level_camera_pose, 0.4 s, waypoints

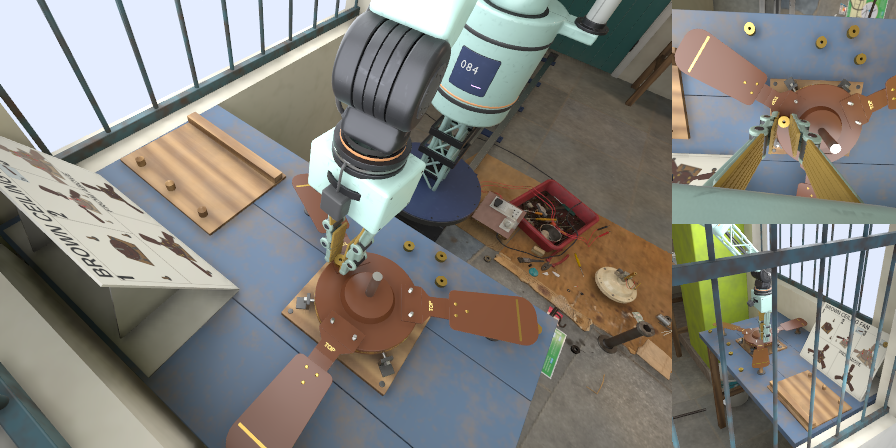R 72 514 305, 0 100 -1, 74 0 -67, 21. Camera 610, 10 81 58, 99 -12 0
R518628326500600499574500433021

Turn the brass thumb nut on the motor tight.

R518629326500600500570500428036
